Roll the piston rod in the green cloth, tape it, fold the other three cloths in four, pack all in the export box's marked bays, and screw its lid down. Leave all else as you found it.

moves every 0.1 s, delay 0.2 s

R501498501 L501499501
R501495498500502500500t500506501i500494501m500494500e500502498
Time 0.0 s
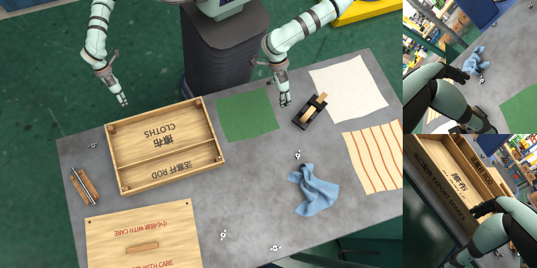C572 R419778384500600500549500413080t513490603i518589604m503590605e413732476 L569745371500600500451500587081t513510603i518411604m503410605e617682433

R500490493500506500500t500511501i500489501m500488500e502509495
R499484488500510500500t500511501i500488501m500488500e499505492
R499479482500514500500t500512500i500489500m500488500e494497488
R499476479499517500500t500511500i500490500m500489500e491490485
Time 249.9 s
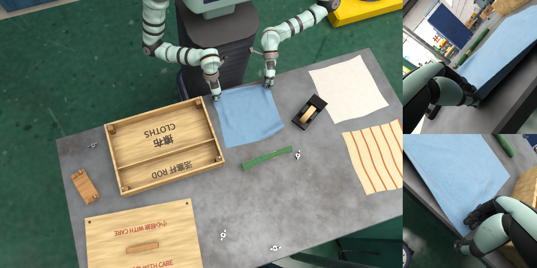C572 R516802400492597524530525408030t513518604i518560606m503561605e449777442 L575801408504594466490535593000t512464606i519457606m502459606e634754483

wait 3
Ri499500500
hold
R499497501
R499495501499500500500
R501494499497500499500
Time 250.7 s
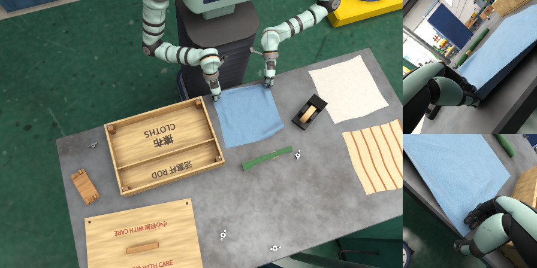C572 R516802400492597524530526408030t513518604i518561605m503561605e449777442 L575801408504594466490535593000t512464606i519457606m502459606e634754483

R503493498496500499500
R504496496494500498500
R505499495492500497500
R505500495491500497500
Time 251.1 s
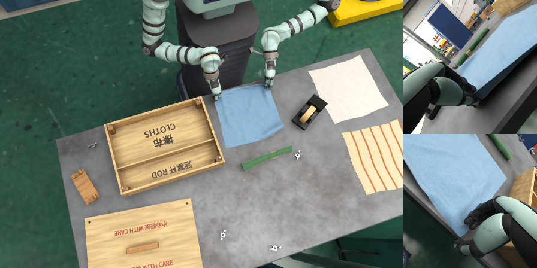C572 R517800399493598520531521407030t513518604i517561605m503561605e448777441 L575801408504594466490535593000t512464606i519457606m502459606e634754483

R504500495491500497500
R504501495492500497500
R504502496492500498500
R503504497495500498500e494497494
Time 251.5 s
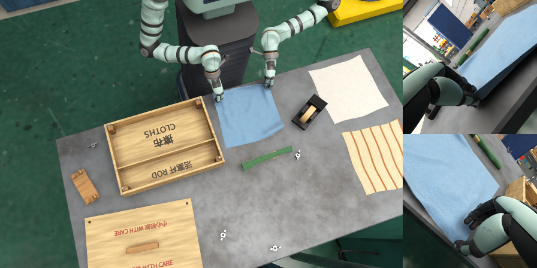C572 R520801396498600505531506405030t513518604i517561605m503561605e445776439 L575801408504594466490535593000t512464606i519457606m502459606e634754483

R501507499498500499500e494497495
R500506500
R499502501i500501500
R499501501t500505499i500498500m500499500
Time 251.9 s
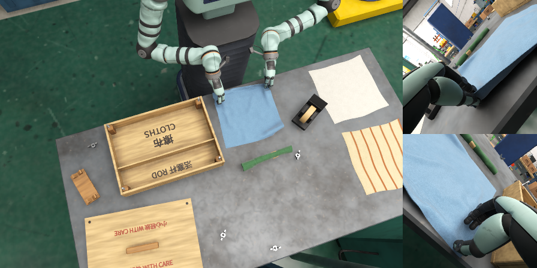C572 R521803395499600501531501405030t513518604i517561605m503561605e443775437 L575801408504594466490535593000t512464606i519457606m502459606e634754483

Rt500509499i500496500m500498500
Ri500495500
Rt501507499m500498500
Rt500503500m500498500
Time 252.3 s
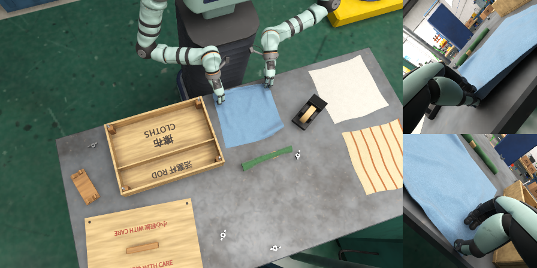C572 R521803395500600500531500405022t513524603i517558605m503559604e443775437 L575801409504594466490535593000t512464606i519457606m502459606e634754483

Rt500500501
Rt500498501
Rm500499501
hold
Rt500499500i500499500
Rt500504499i500496500m500498500
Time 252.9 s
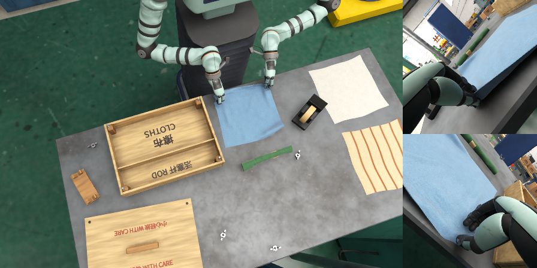C572 R521803395500600500531500405017t513526604i517556605m503556605e443775437 L575801408504594466490535593000t512464606i519457606m502459606e634754483

R499501501t500506498i500495499m500497499
hold
R500501500t500504499i500496499m500498500
hold
hold
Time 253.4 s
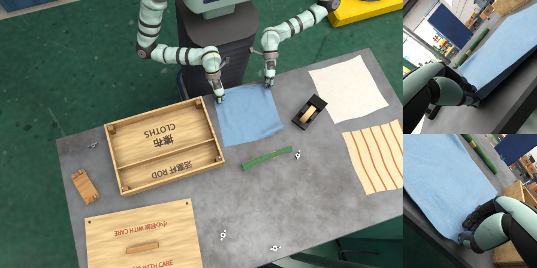C572 R521804395500600500531500405009t513531602i517552604m503553604e443775437 L575801408504594466490535593000t512464606i519457606m502459606e634754483

Rt500502500m500499500
R499500500i500498500
Rt500503500m500499500
hold
R499500500i500498500m500499501
Rt500503499m500498500
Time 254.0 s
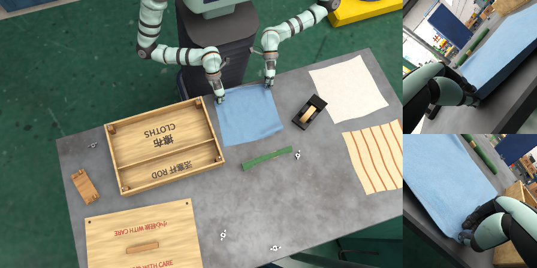C572 R521804394500600500531500405005t513533603i517550604m503551604e443775437 L575801409504594466490535593000t512464606i519457606m502459606e634754483

R499500500i500497499
Rt500504499m500498500
hold
Ri500498500
hold
Ri500497500m500499500
Rt500504499
hold
Ri500497499m500498500
hold
R500499500500500500500 L500498500
R500495498499499499500t501505499i499496499 L500494499
R500489496497498499500 L500489497500499500500
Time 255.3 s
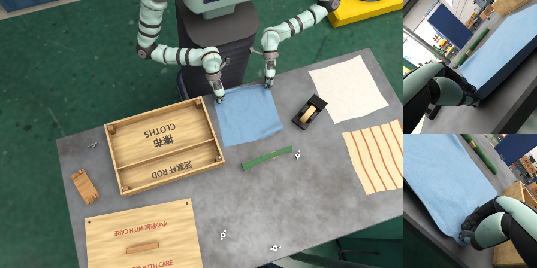C572 R521803394500600500531500405001t513534603i518548604m503548604e444775437 L575801408504594466490535593000t512464606i519457606m502459606e634754483

R500481493496497499500 L501483496500498500500
R501475491495496498500m500498500 L501479495500498500500
R502474490494496498500t501505499i500496499e498495487 L502478494
R502474489494497498500t501505498m500498499e499495486 L502477493499499500500
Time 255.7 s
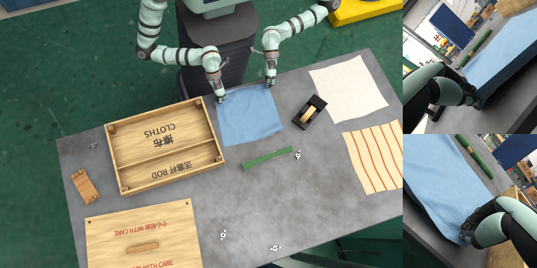C572 R521798391501600496535496406000t513535603i517547604m503548604e443774434 L575796407504594466488534593000t512464606i519457606m502459606e635753482

R503474488494497497500i500495499m500498499e501496487 L502476491498498500500
R503475488494498498500m500497499e502496488 L503476489e503494489
R503475488494498498500t501506498 L503476488498500499500e504492488
R503475487495498498500 L504475487497500499500e504492489
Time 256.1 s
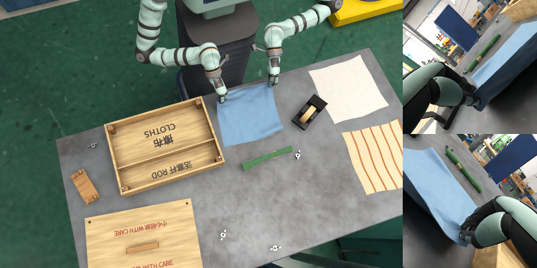C572 R523787386506599487539486409000t513535603i517547605m503547605e443772428 L576787403505593465486536592000t512464606i519457606m503459606e636751478

R503475487495499497500 L504476487496500499500e503492489
R504475487495499497500i500495498 L504476487496500500500e503491490
R504476487495499498500 L504475487497500500500e503491489
R503476487494499498500 L504475487497500499500e503491489
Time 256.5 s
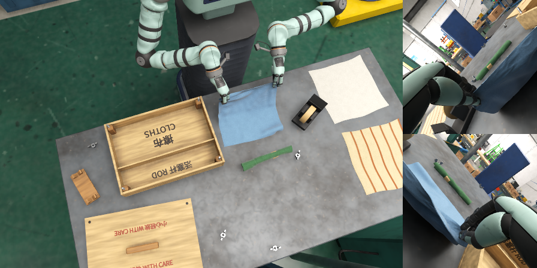C572 R525776379510597480540478411000t513535603i517547605m503546605e445770422 L578776397506592461487540591000t512464606i519457606m503459606e637747473

R503476487494499498500 L504476486496500499500e502490489
R503475487495499497500 L504476486496500500500
R503475488495499497500 L504475488497500500500
R503475489495499498500 L504474489497500499500
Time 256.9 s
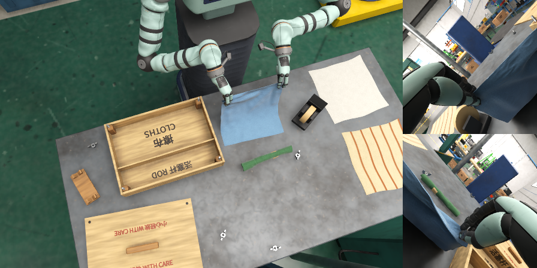C572 R527766373513595472541469414000t513535603i518546605m503546605e448767416 L580766390506590456487544589000t512464606i519457606m503459606e639743469

R503474491495499498500 L503473490497499499500
R502473492495500498500 L502473492497499500500e502488489
R502473493496500498500 L502473493497500500500
R502472494496500498500e509492486 L502472494497500499500
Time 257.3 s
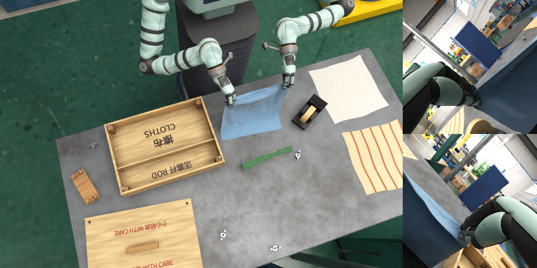C572 R529755367517592466541462417000t513535603i518546605m503546605e451764411 L582755385507588453487548587000t512464606i519457606m503459606e640739464

R501472495496500498500e509492486 L501472495497500499500
R501473495496500498500e510492488 L501473496497500500500
R501479497497500499500e508494491 L501478497497500500500
R500486499 L500486498
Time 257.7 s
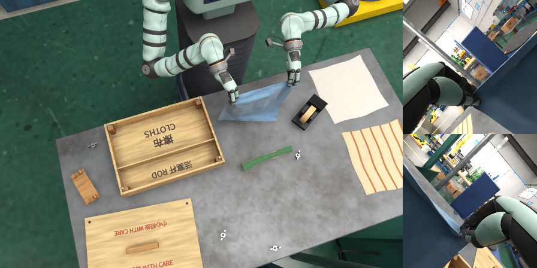C572 R530743364519590461540456419000t513537603i518544604m503546605e455761405 L583743382508586449487552585000t512464606i519457606m503459606e641733460

hold
R499497501 L499497501
hold
hold
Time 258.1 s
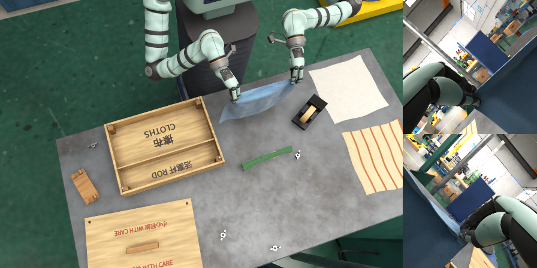C572 R530739363520589459539454420000t513537603i518544604m503546605e457760404 L584739381508585447487553584000t512464606i519457606m503460606e641732459

hold
L500499501
hold
hold
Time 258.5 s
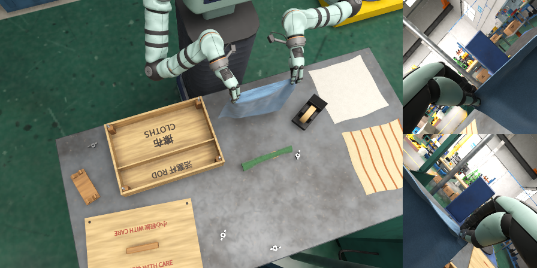C572 R530739363520589459539454420000t513537603i518544604m503546605e457760404 L584738381508585447488553584000t512464606i519457606m503460606e641732459

hold
hold
hold
hold
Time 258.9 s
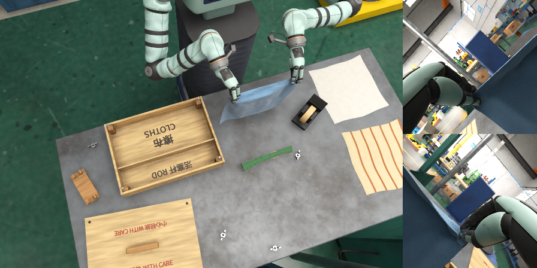C572 R530739363520589459539454420000t513537603i518544604m503546605e457760404 L584738381508585447487553584000t512464606i519457606m503460606e641732459

hold
hold
hold
hold
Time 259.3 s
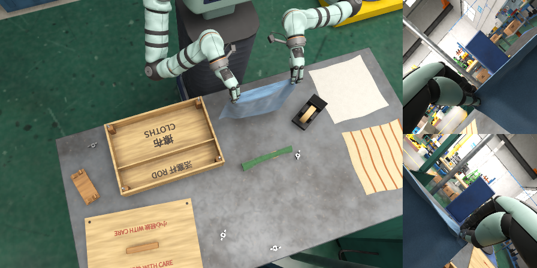C572 R530739363520589459539454420000t513537603i518544604m503546605e457760404 L584739381508585447487553584000t512464606i519457606m503460606e641732459

hold
hold
hold
hold
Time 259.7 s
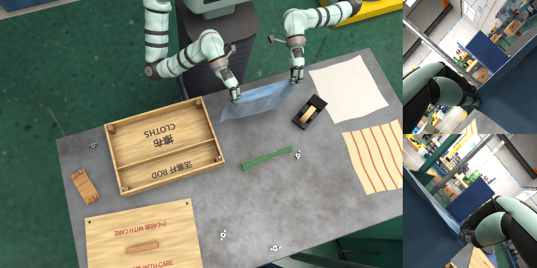C572 R530739363520589459539454420000t513537603i518544604m503546605e457760404 L584739381508585447487553584000t512464606i519457606m503460606e641732459

hold
hold
hold
hold
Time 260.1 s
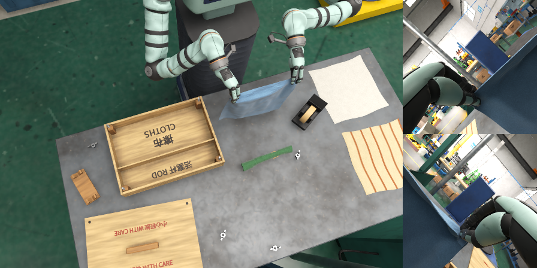C572 R530739363520589459539454420000t513537603i518544604m503546605e457760404 L584739381508585447487553584000t512464606i519457606m503460606e641732459

hold
hold
hold
hold
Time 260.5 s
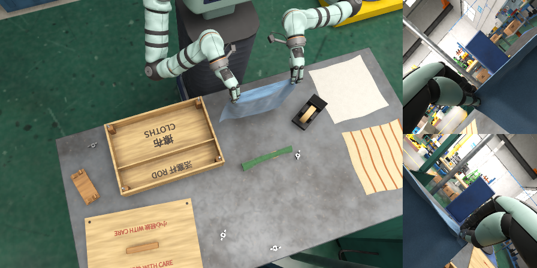C572 R530739363520589459539454420000t513537603i518544604m503546605e457760404 L584739381508585447487553584000t512464606i519457606m503460606e641732459

hold
hold
R500502499502500500500 L499502499502500500500
R501507497504500502500 L500507497504500501500
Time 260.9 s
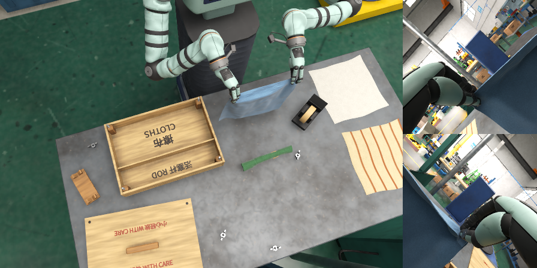C572 R530739363520589459539454420000t513537603i518544604m503546605e457760404 L584739381508585447487553584000t512464606i519457606m503460606e641732459

R502511494505500503500 L501511494505500501500
R503513491506500503500 L503513491505500500500
R503512488505500502500 L504512489504500500500
R503511487503500501500 L504511487503500501500
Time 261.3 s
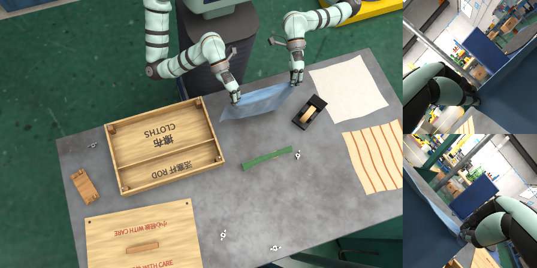C572 R531743361517592465541461417000t513537603i518544604m503546605e458760404 L584743379507588453487548587000t512464606i519457606m503459606e640732458

R504511487502500501500 L504510487502500501500
R504511487 L504510487502500500500
R503511487501500500500 L503511487502500500500
R503512487501500500500 L503512487
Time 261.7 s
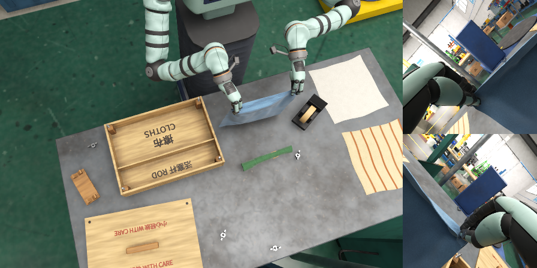C572 R533749355515594469541466416000t513537603i518545604m503546605e458759402 L586749373506590457487544589000t512464606i519457606m503459606e639733457

R504512488 L504512487501500500500e498499496
R504512488501500500500 L504512488
R504512488 L503512488501500500500
R503512488 L503512488
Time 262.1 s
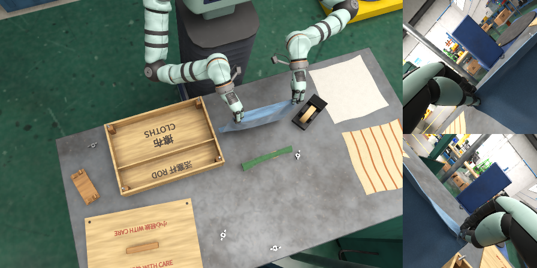C572 R535755349514595471541467415000t513537603i518545604m503546605e457758402 L588755366506591459487541590000t512464606i519457606m503459606e638733455

R503512488500500500500 L504512488
R504512488 L504512488501500500500
R504512488500500501500 L503512488
R503512487 L503512488
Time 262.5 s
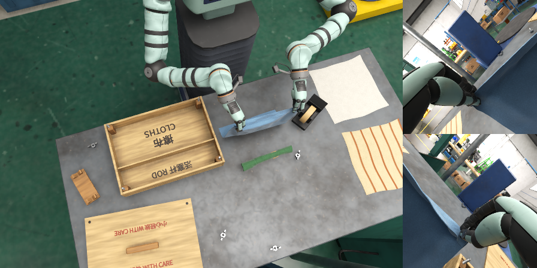C572 R536761343514595472541468415000t513537603i518545604m503546605e458757401 L590761361506592460487540591000t512464606i519457606m503459606e636735453

R504512488501500500500e501495494 L504512488501500500500
R504513489 L504512488
R503513489501500500500 L503513489
R502514490 L503514491501500501500
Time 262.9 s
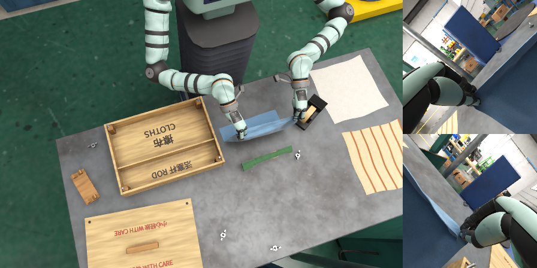C572 R539767337513595473542470414000t513537603i518545604m503546605e459756399 L592767355506592462487538591000t512464606i519457606m503459606e633736451

R502515493502500501500 L502515493
R501516496503501501500 L501516496501500500500
R500517499503502501500 L500518500502500500500e496503498
R499518502503502502500 L499517502
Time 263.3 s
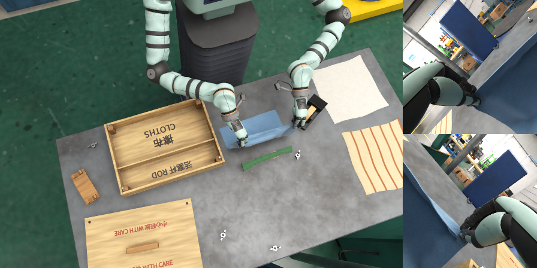C572 R540775333512596475542473413000t513537603i518545604m503546605e461755398 L594774351505593463486537592000t512464606i519457606m503459606e631739449

R498517506503502502500 L498516505501500500500
R498515509504501501500 L497516509502500500500
R497513512504501501500 L496513513
R495511514503502502500 L495511515501500500500
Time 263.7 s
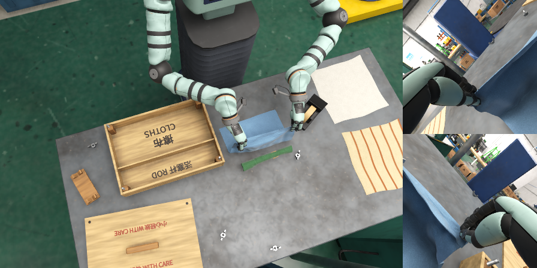C572 R539783334509598480540478411000t513537603i518545604m503546605e462757401 L593783352505594466486535593000t512464606i519457606m503459606e630742450

R494510516503502501500 L495510516501500500500
R495509516503501501500 L495509516501500500500
R495509516503501501500 L495509517502500500500
R495509515502501501500 L495509516
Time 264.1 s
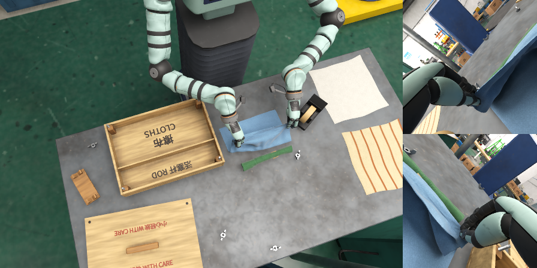C572 R537789340507599485538483409000t513537603i518545604m503546605e460761404 L591788358505594467486533593000t512464606i519457606m503459606e630745455

R496507512502501501500 L496507512
R497503508 L497504508501500501500e501500502
R499501504
hold
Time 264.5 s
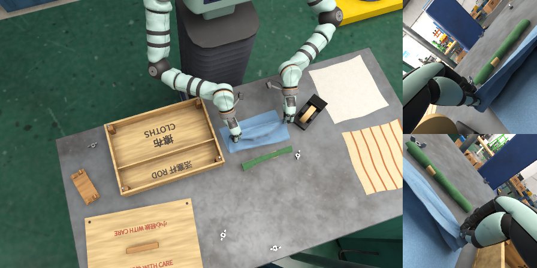C572 R536793346505599488537487408000t513537603i518545604m503546605e459764408 L589792364505595469486531594000t512464606i519457606m503459606e630747458

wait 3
R499498501
L499499501
R498500501501501501500 L498500503
R497501502 L497501505500499500500
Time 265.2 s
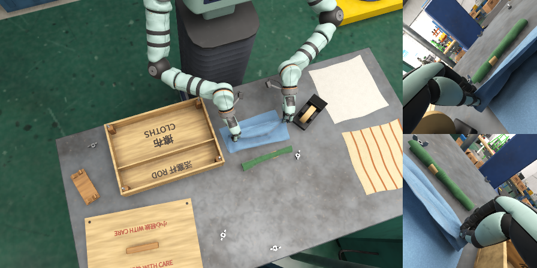C572 R535793346505599488537487408000t513537603i518545604m503546605e459764408 L589793364504595470486531594000t512464606i519457606m503459606e630747457

R496503503501502500500 L495503508499498500500
R495504504502503500500 L493504510499498500500
R495504504503503501500e500500500 L493505511500498500500
R495505504503503501500 L493505510500498500500
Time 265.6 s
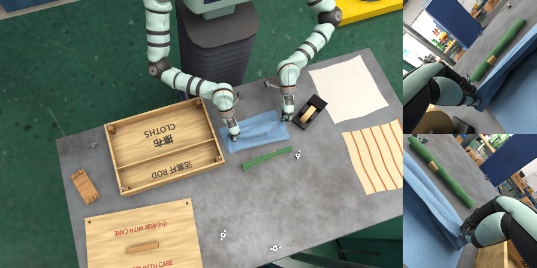C572 R534795347504599490534490407000t513537603i518545604m503546605e459764409 L587795367505595469484531594000t512464606i519457606m503459606e629750460

R495505503502503501500 L493505510500498500500
R495505503502503501500 L493505510500498499500
R495506504502503501500 L493506511500498500500
R495506504502503501500 L493506510500498500500
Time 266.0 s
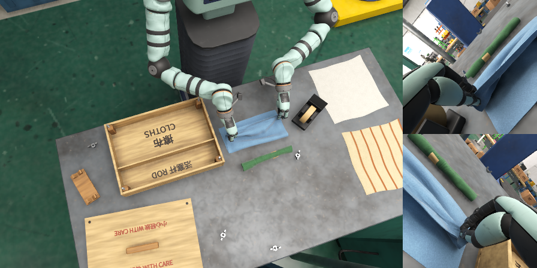C572 R532798349502600494530494405000t513537603i518544604m503546605e459765410 L584797371506595469481531593000t512464606i519457606m503459606e627754462

R496506503 L494507509
R496507503 L495507508e498503502
R497506502 L496506507
R498504501 L498503504
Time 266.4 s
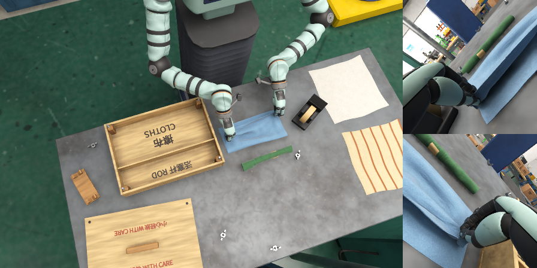C572 R530801350501600496528496404000t513537603i518544604m503546605e459766411 L582800374507595469480531593000t512464606i519457606m503459606e625757464

L499501502
hold
hold
R499499502 L500499502
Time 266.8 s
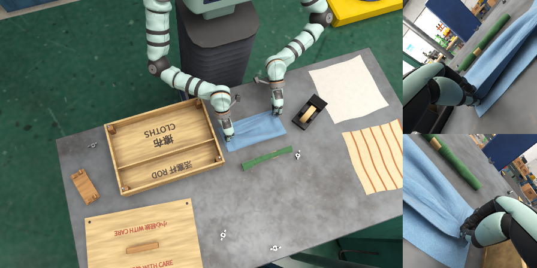C572 R530802350501600496528496404000t513537603i518544604m503546605e458766412 L581802376507595469480531593000t512464606i519457606m503459606e625757465

R499499503t500498500i500503500m500502500 L499498502t501493498i499505498m501499499
R499498504t499488502i500511502m500510501 L499498502t501507499i499492500m500488500
R498498504t499480502i500516501m500514500 L499498503t500517499i499485500m500482499
R498498504i500516501m500513500 Lt501518498i499483499m501484499
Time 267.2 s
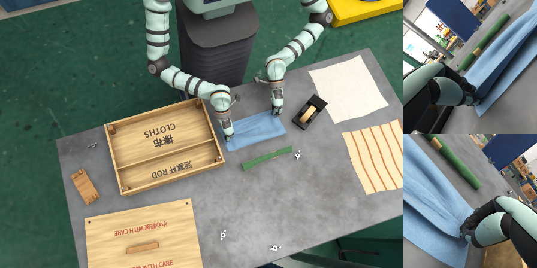C572 R530802351501600496528496404000t513535603i518547604m503548605e458767412 L581802376507595470480531593000t512464605i519455606m503457606e625757465

R499498504 L499498502t500515499m501488500
R499499503i500504500 L499499503t500510499i500494499m501495500
R499499503 Lt500507500
R499498504 L500499502t500506500
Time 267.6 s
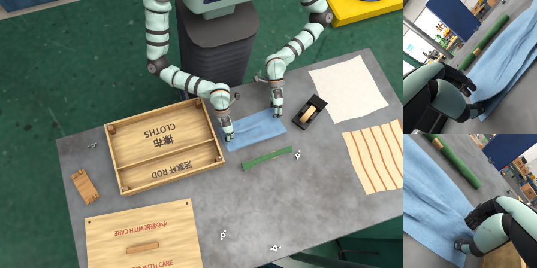C572 R529802352501600496528496404031t512518604i518562605m503561605e457767413 L581802377506595469480531593027t513480604i518439605m504440605e625758466

R499498504 L499499503t500506501
R499498503 L499499503
R499498503
hold
